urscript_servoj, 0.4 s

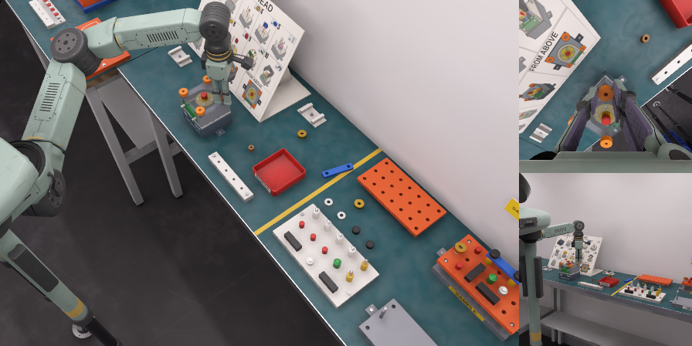R joints -31 104 79 87 76 102 7, 750 -136 120, 0 0 -100, -91 -40 0, 23. Torso joints 569. Base. Camera 48 -783 1144, 44 34 -83, 58 -82 -3
servoj([-0.5388, 1.8238, 1.3712, 1.5235, 1.3242, 1.7743, 0.1197])
rq_move(206)
set_torso([0.569])
set_base([0.000, 0.000, 0.0000])

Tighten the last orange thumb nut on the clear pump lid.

servoj([-0.5449, 1.8340, 1.3799, 1.5279, 1.3109, 1.7636, 0.9990])
rq_move(224)
set_base([0.000, 0.000, -0.0002])
